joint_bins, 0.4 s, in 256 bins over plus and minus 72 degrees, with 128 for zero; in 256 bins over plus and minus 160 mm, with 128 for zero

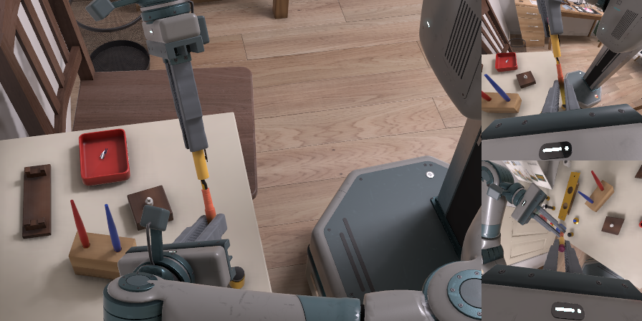R joints 97 9 -72 82 -73 74 -113, 596 182 1050, -6 62 -78, 12 -77 -62, 15. L joints 100 48 -103 71 153 -97 103, 593 262 958, -44 -70 -56, -90 32 30, 13. Torso joints 558. Base. Camera 681 789 1787, -15 -60 -79, -97 24 0

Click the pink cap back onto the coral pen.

127 126 127 128 126 126 129 0 128 128 128 128 128 128 128 0 128 128 128 128
